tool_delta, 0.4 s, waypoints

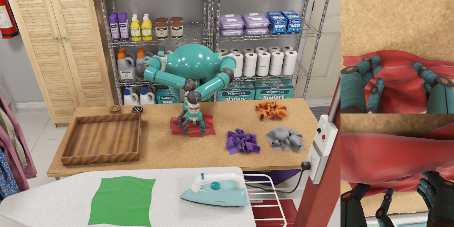R 62 1082 1387, 0 94 -33, 100 -3 -8, 100, tips 0 -59 145, 12 58 147, -12 58 147. L 78 1085 1330, 1 100 1, -100 1 7, 70, tips 0 44 145, 12 -43 147, -12 -43 147. Base. Camera 1102, -3 58 81, 100 5 0

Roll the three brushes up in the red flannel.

R510500498500500500501t500500500i500500500m500500500 L500500501500499500499t500500500i500499500 B500500500
